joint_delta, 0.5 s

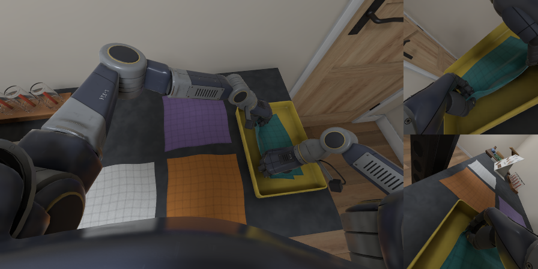R joints 88 65 -120 107 94 -64 -86, 271 -214 23, 0 0 -100, -22 97 0, 0, tips 16 45 122, 21 57 126, 4 55 125, -13 50 122, -28 52 109. L joints -4 73 -109 61 93 -30 -14, 462 -171 23, 0 0 -100, -23 97 0, 0, tips 17 -45 121, 21 -58 125, 4 -60 124, -12 -55 122, -28 -56 109. Torso joints 612. Base. Head 6 64. Camera 95 4 651, 43 4 -90, 10 -99 0

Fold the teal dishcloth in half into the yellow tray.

R501504504506502497505501t501513494i499488495m500496498r500500500l500500500 L508505499511496498506500t500491496i499510497m500503499r500500500l500500500 B500500500 E500500
